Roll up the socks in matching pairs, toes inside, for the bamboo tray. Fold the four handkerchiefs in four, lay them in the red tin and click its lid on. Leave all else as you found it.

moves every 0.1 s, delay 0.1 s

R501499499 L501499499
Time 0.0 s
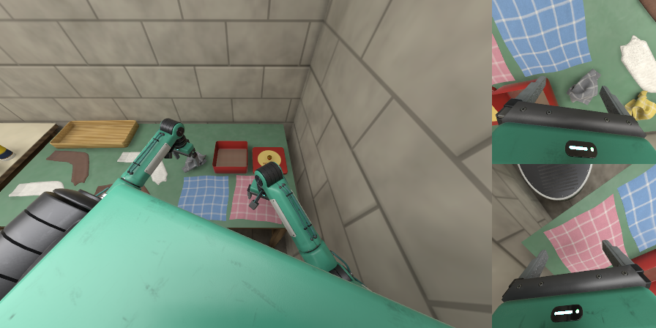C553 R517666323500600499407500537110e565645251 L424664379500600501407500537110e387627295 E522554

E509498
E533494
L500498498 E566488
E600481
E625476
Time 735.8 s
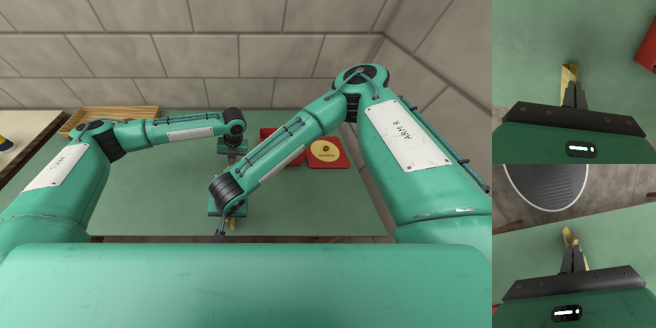C554 R485640296489599503401489499002e565550337 L484639352489599494599511501002e403579327 E500554

R519512497500500507500e530510496 L518512499501500506500
R517512497500500506500e529510496 L516511499500500506500
R516512497499500505500 L515511500500500506500
R516512498500500506500 L516511500501500505500
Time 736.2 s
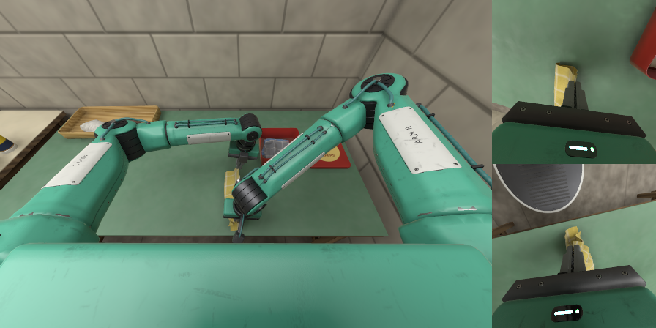C554 R492645296480598504402480499002e577555336 L491644352479598494598521501002e415581330 E500554

R516512498500499506500 L515511499501500505500
R516511497500499505500 L515511499501500505500
R515511498500500505500 L515511499501501505500
R514511498499500505500 L514510500500501505500
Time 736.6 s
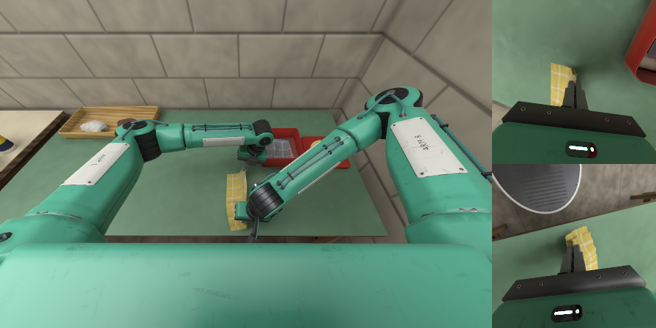C554 R499651296472596503404472499002e589561333 L498650352472596494596528501002e425583331 E500554

R514510498499500504500e524508490 L513509500500500504500
R514510497500500503500e521505491 L513509499501500503500e521502500
R514510497500500503500 L513509499501500502500e521501500
R513509498 L513509500501500502500
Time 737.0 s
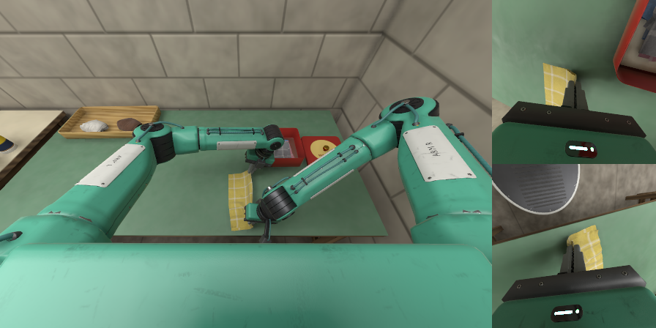C554 R504655296467594503406467499002e599564329 L504654352466594494594534501002e435585331 E500554

R513510498500500502500 L512509500500500502500
R512509498 L511508500
R510508498500500501500 L509507499501500501500
R507505498e513506492 L507505499501500501500
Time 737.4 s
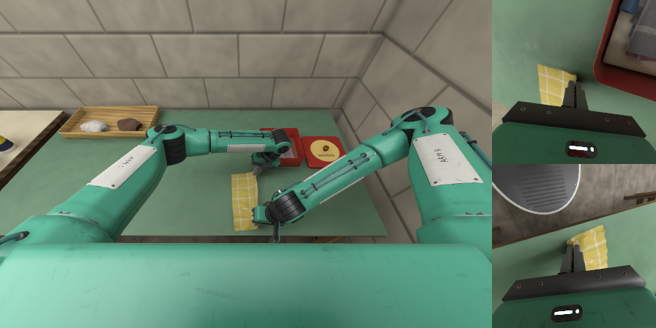C554 R510659296464593503407464499002e607567325 L509658353463593494593537501002e443586331 E500554

R504503498e510505494
hold
hold
hold
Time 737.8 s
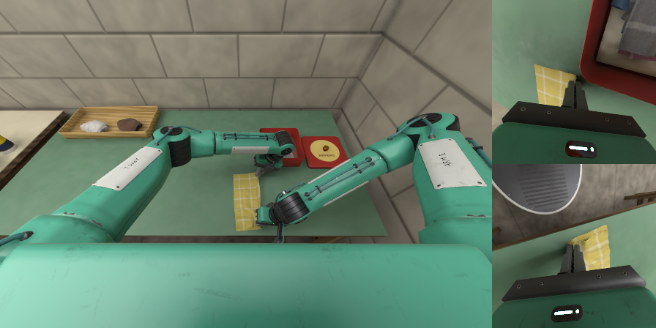C554 R512661296463593503407463499002e611569323 L511660353462592494592538501002e446587330 E500554

R499499498499500500510 L499499500500500500510
R499499498499500501515 L499499500500500500515
R499499500
R499499500500500500509 L499499499501500499509
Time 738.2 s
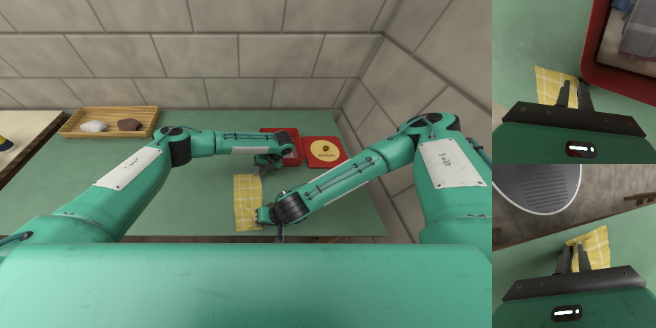C554 R512661295463593503407463499017e611569323 L511660353462592494592538501017e446587330 E500554

hold
hold
R499499499 L500498498
hold
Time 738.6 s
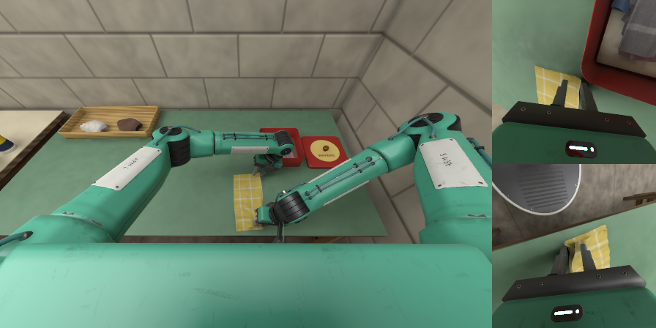C554 R512661296463593502407463499026e611569323 L511660353463593495593537501026e445587330 E500554

hold
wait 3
R498499499 L498499499
L497499499
R498500499
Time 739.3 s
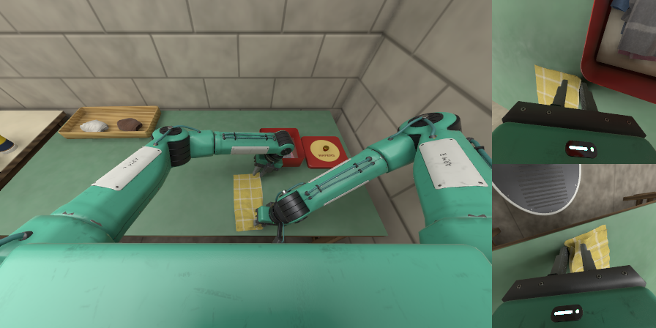C554 R512661296463593502407463499026e611569323 L511659353463593495593537501026e445587330 E500554

hold
hold
hold
R505491499501500498503 L504491499500500498503
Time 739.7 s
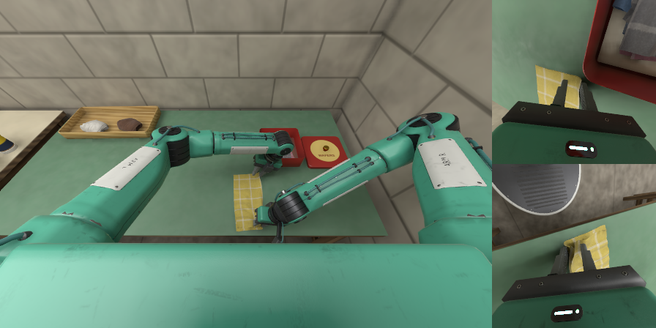C554 R511661296463593502407463499026e611569323 L511659353463593495593537501026e445587330 E500554

R510483499501500496506 L509483499499500495506
R511479499501500493500 L511479499499501493500
R510480499501499492503e493472508 L509480498500500493503
R505484500501496493500 L502484498501496494500
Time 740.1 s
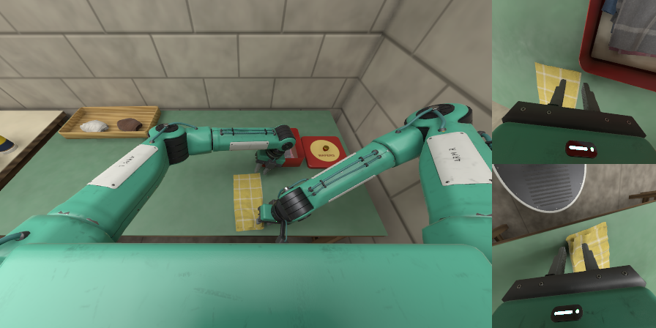C554 R515654296469595504405469499035e611564324 L515653353469595494595531500035e444585331 E500554

R502488500502492495504 L493488497501491495504
R500491501503489496500e494488504 L483491496500488495500
R500492502503487496503e497492502 L475492494501487495503
R499493503503486495500e493489504 L468493493501486495500e477503500
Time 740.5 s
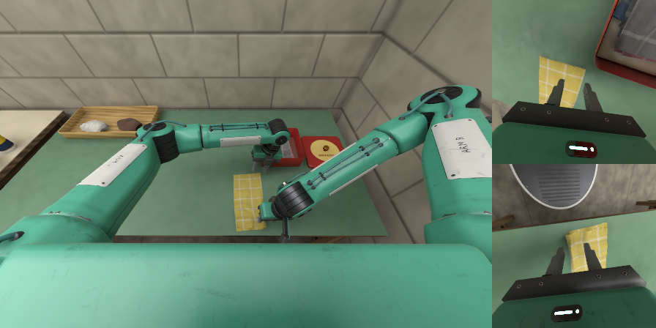C554 R517649297475597504404476486042e607555327 L511648352478597492596523513042e437584331 E500554

R499493503503485495504 L464493492501485494504e453501494
R499494504504484495500 L460494491501484493500
R499495505504484495503 L459495490501483494503
R500494506504484494500 L462494490501483494500
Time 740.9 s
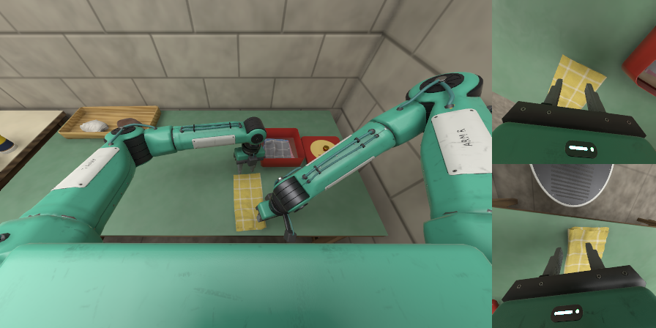C554 R517647298481598503408484463049e603550329 L496646348488599490592514535049e417585329 E500554

R501495506504484494503 L464495490501483494504
R501496506504483494500e487487504 L467496489501482494500
R500497506504483495504e494496502 L473497490501483494503
R501498506504484495500 L481498490501484494500
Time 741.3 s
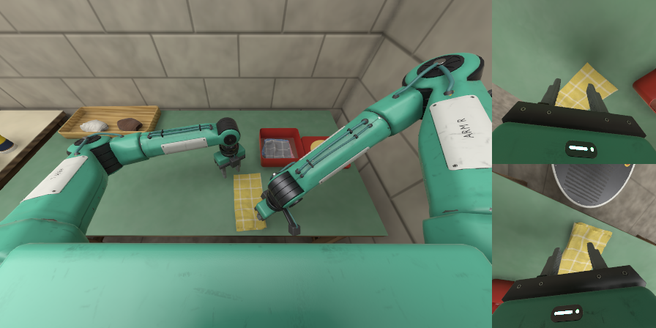C554 R518645302488599505419494441056e597542331 L482644344500600491581505558056e396587321 E500554

R501498507503485495503 L489498490501484495503
R501499508503484497500 L495499489500484497500
R501500509501484500500e506497497 L499500488499484498503
R502501511500483501500e517505495 L502500487499483498500
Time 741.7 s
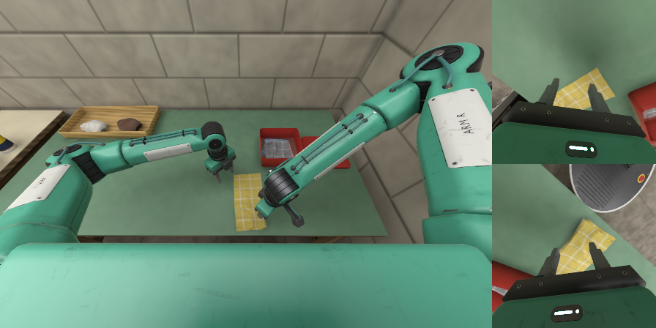C554 R518645305492599508433500426059e594539332 L477644341508599493567500574059e386589314 E500554

R503501513501482501505e518509494 L503501486499482499503
R503502514501481501500e517507494 L502502485499481499500
R503502515501481501503e517509493 L501503484500481499500
R503502517501481500500e513504495 L500502483500481498500
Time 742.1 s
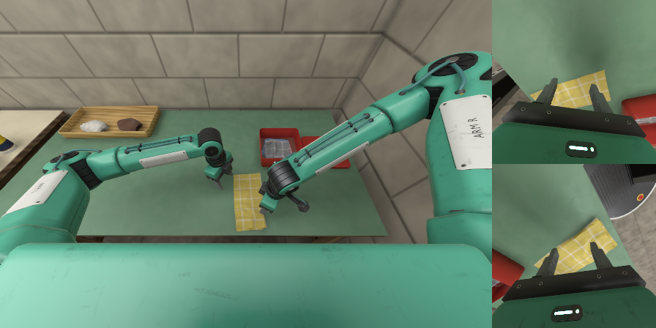C554 R519646311488599505458500409067e600541330 L478645334512599494543500590065e383592311 E500554

R504502516501482500503e512504495 L501501484499482498505
R504502516501483501500e508500496 L501502484499483499500
R504502515500484501503e508502496 L501503485499484499503
R504501513500486500500e507502497 L501502487500486499500
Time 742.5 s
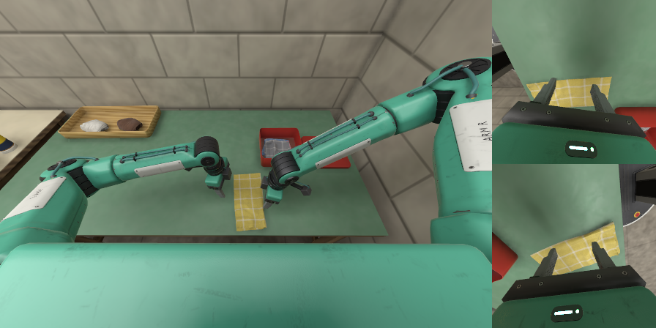C554 R520647317487599503479500402070e605543328 L478645329515599497521500598070e381596307 E500554

R503503510500488500503 L501503489500488499503
R502501509501490500500 L501501491500491499500
R502500506501493500500e505505498 L500500493499494499500
R501500503 L500500496499496500500
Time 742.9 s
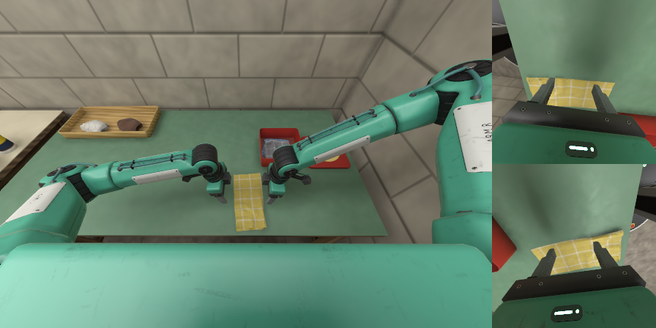C554 R521648323486599500499500400076e607543327 L479647324517598500502500600076e379599303 E500554

hold
R500499499500500500500 L501499499
R500499499
hold
hold
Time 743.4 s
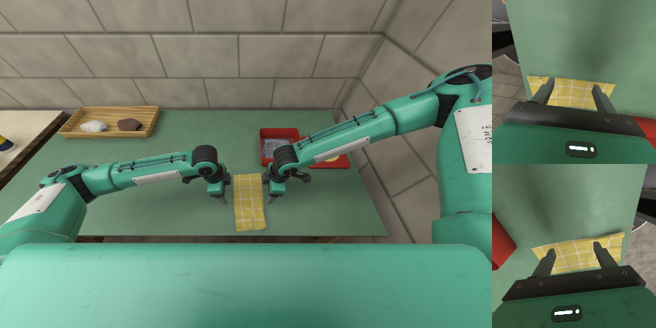C554 R521648324486599500501500400076e608544326 L479647323517598499499501600076e379599303 E500554

hold
R501499499
L501500499
hold
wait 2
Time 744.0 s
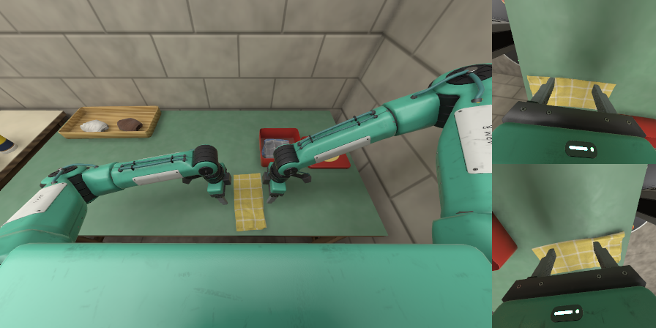C554 R522648324486599500501500400076e609544326 L479647323517598499499501600076e380599303 E500554

R498504498500499500500 L507503499501499498500
R495509497500498500500 L514508498501498497500
R492514497500497500500 L521513497501497496500
R491516498500496500500 L523515497501497495500
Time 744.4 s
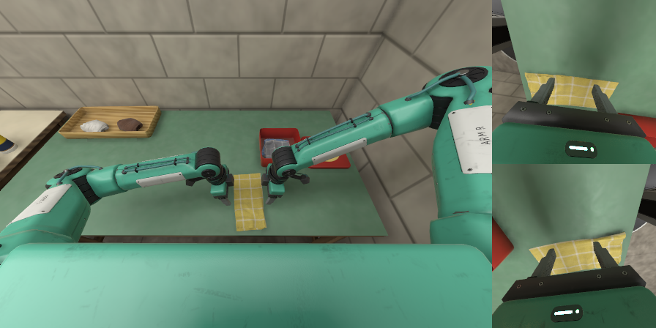C554 R520651323486599500503500400076e607546327 L483650323520598501497500600076e381601303 E500554

R491516498500496500500 L522515497501497495500
R492514498 L518513498
R493512498 L513512498500499498500
R495510499 L509511499
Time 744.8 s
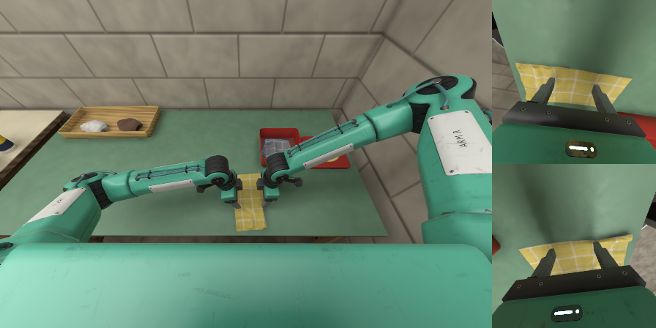C554 R517658323486599499507500400076e603551329 L491656323525597502494499600076e387607303 E500554

R497509499 L506509499
R497508499 L505508499
R498507499 L504507500
R498505499 L503504500
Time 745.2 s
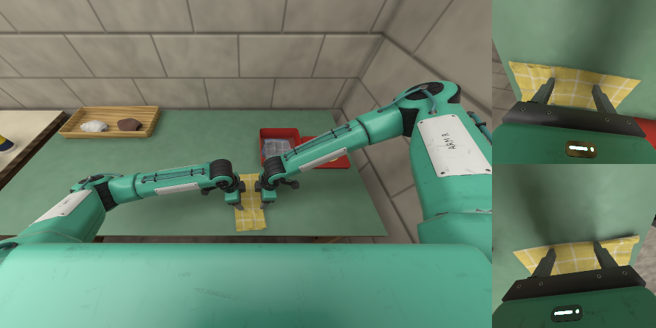C554 R515662323486599499507500400076e600555330 L494660323526597502493500600076e389610302 E500554

L501501499
L500500499
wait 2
R500500499 L500500499
R500501499 L501501499
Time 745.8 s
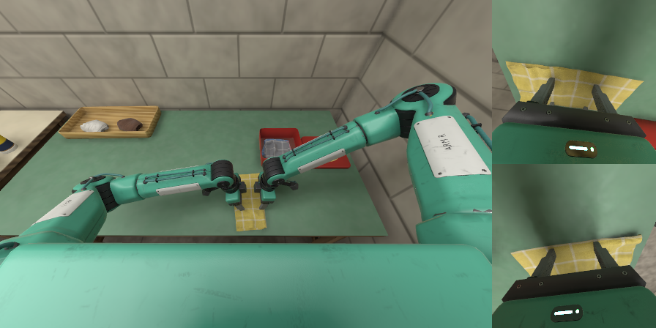C554 R515663323486599499507500400076e600556330 L494661323526597502493500600076e390611302 E500554

R500502499 L501502499
R500502499 L501502499
R500502499 L501502499
L501503499
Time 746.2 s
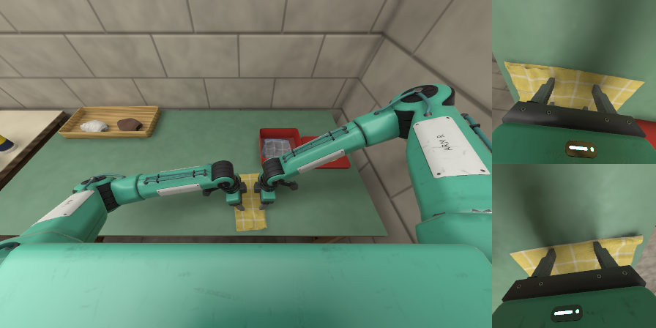C554 R515663323486599499507500400076e599557330 L495662323526597502493500600076e390611302 E500554

R500502499500500500494 L501503499500500500494
hold
L500502499
R500502500
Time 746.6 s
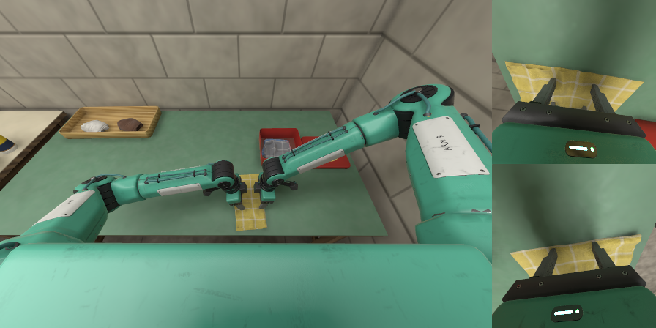C554 R515663323486599498507499400070e599557331 L495662323526597502494500600070e390611303 E500554

R500502500501500500494 L500502499500500500494
hold
R500502500500500501497
R500501500500500501490
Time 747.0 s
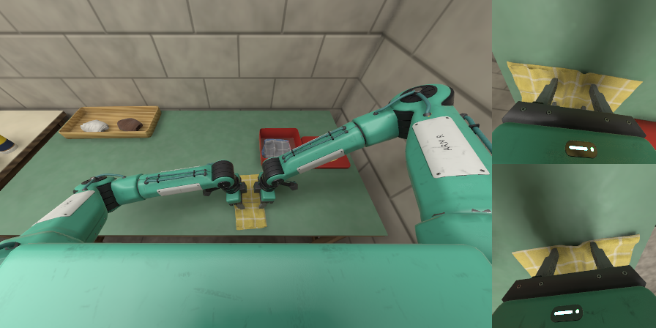C554 R514663323486599499507500400064e599557331 L495662323526596502494500600065e390611303 E500554

R500502500501500500496 L500503499500500500494
hold
L500502499500499500497
hold
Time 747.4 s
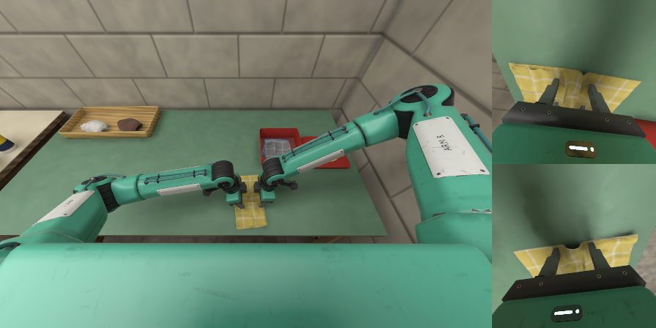C554 R514663323486599499507500400057e599557331 L495662323526596502494500600059e390611303 E500554

R501501499500500500495 L500502499500500500496
hold
R500502499
R500502499501500500497 L500503499
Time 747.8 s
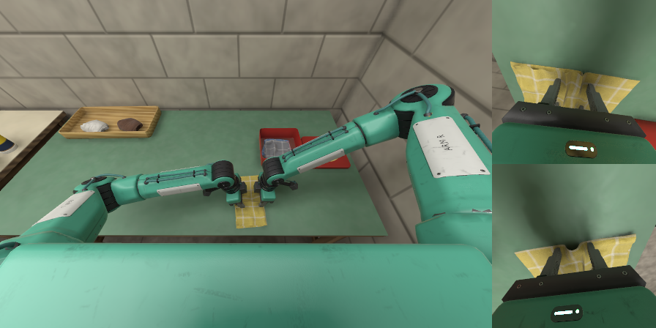C554 R514663323486599498507499400053e599557331 L495662323526596502493500600053e390611302 E500554

hold
hold
R500502500500500500496 L500502499500500501494
hold
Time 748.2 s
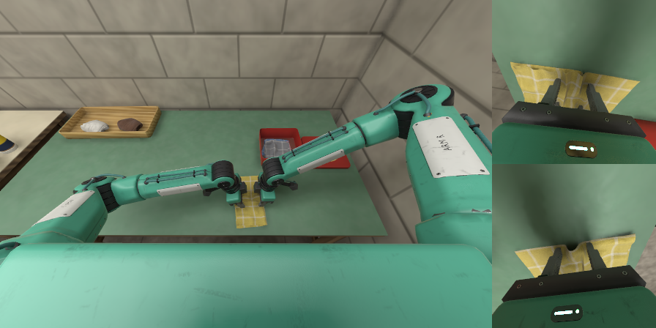C554 R514663323486599499507500400050e599557331 L495662323526596502493500600053e390611303 E500554

L500503499
L500503499500500500497
hold
hold
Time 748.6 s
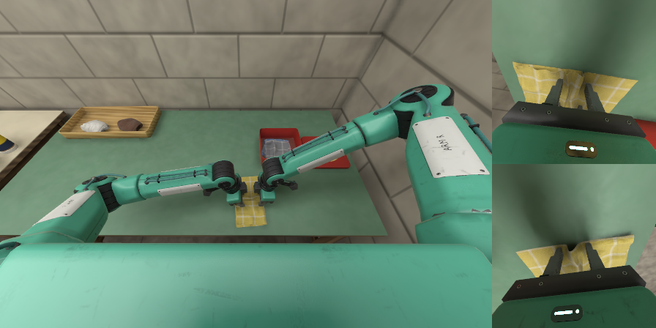C554 R514663323486599499507500400046e599557331 L495662323526597502493500600044e391611303 E500554

R500502500501500500494 L499502499500500500496
hold
L500503499
hold
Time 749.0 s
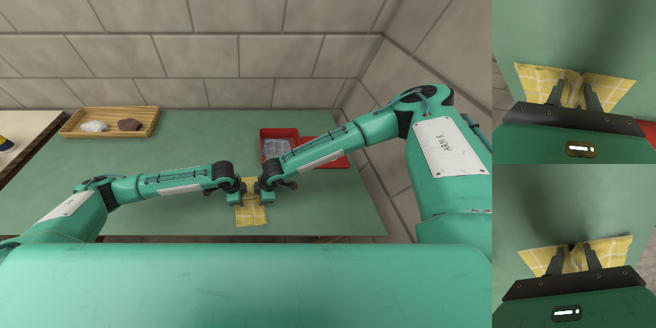C554 R514663323486599499507500400040e599557331 L495662323526597502493500600041e390611303 E500554

R501501499500500501494 L500503499500500500494
R501502499
L500502499500500500497
hold
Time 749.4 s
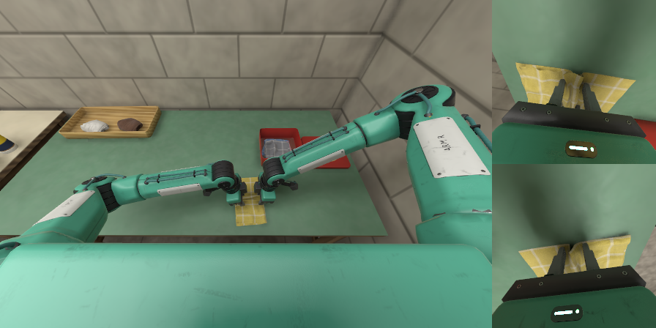C554 R514663323485599499507500400034e600557331 L495662323526596502493500600033e390611303 E500554

R500502500
L500503499
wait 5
L499502500
hold
L500503499
hold
hold
L500502499
hold
hold
L500503499
hold
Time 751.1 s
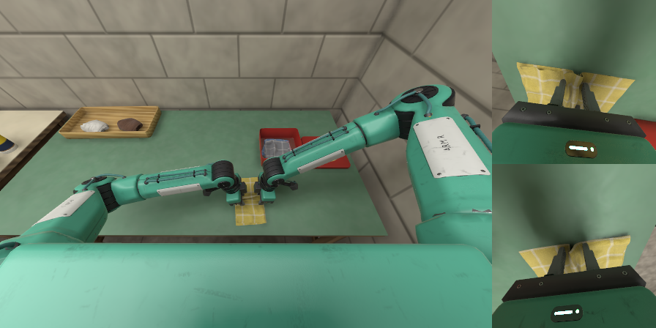C554 R514663323485599499507500400034e600557331 L495662323526596502494500600032e390611303 E500554

hold
hold
L500502499
hold
hold
L500503499
hold
hold
L500502499
hold
L500503499
hold
hold
L500502499
hold
L500503499
hold
hold
L500502499
hold
L500503499
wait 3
L500502499
hold
hold
L500503499
hold
R500501500501500500494 L500503499500500500496
R500502500
L500502499
hold
R501502499500500500500
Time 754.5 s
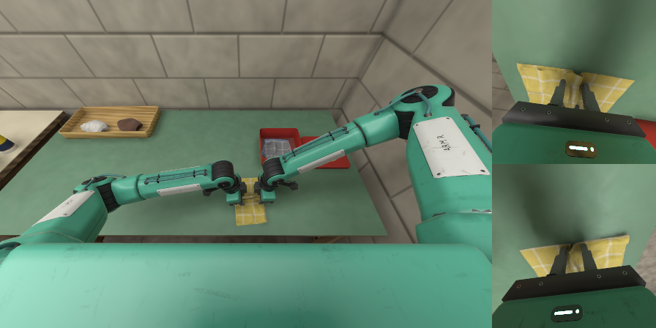C554 R514663323486599499507500400028e600557331 L495662323526596502494500600032e390611302 E500554

L500503499
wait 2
L500502499
hold
L500503499500500501497
L500503499500500501509
